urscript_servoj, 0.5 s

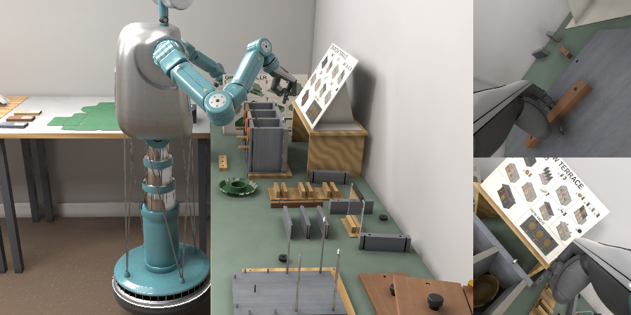R joints 44 52 -17 124 52 -101 37, 460 -310 302, 0 0 -100, 100 0 0, 0, tips 21 44 80, 17 47 124, 6 43 74. L joints 55 65 -86 38 144 -30 -73, 464 648 29, 3 14 -99, -99 17 0, 32, tips 15 -23 124, 21 -69 126, 4 -71 125. Torso joints 379. Base. Camera -81 -2086 788, 19 91 -36, 98 -19 2
servoj([0.7640, 0.9147, -0.2953, 2.1714, 0.8996, -1.7615, 0.6442]) # right
rq_move(255) # right
set_thumb([0.021, 0.044, 0.080]) # right
set_index([0.017, 0.047, 0.124]) # right
set_middle([0.006, 0.043, 0.074]) # right
servoj([0.9665, 1.1316, -1.4948, 0.6665, 2.5190, -0.5258, -1.2747]) # left
rq_move(170) # left
set_thumb([0.015, -0.023, 0.124]) # left
set_index([0.021, -0.069, 0.126]) # left
set_middle([0.004, -0.071, 0.125]) # left
set_torso([0.379])
set_base([0.000, 0.000, 0.0000])

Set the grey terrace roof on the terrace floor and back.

servoj([0.7639, 0.9149, -0.2950, 2.1725, 0.8998, -1.7621, 0.6448]) # right
set_thumb([0.021, 0.045, 0.081]) # right
set_index([0.017, 0.048, 0.125]) # right
set_middle([0.007, 0.044, 0.074]) # right
servoj([0.9666, 1.1327, -1.4949, 0.6679, 2.5194, -0.5255, -1.2748]) # left
rq_move(210) # left
set_thumb([0.015, -0.031, 0.125]) # left
set_index([0.021, -0.063, 0.126]) # left
set_middle([0.004, -0.061, 0.125]) # left
set_base([0.000, 0.000, 0.0001])
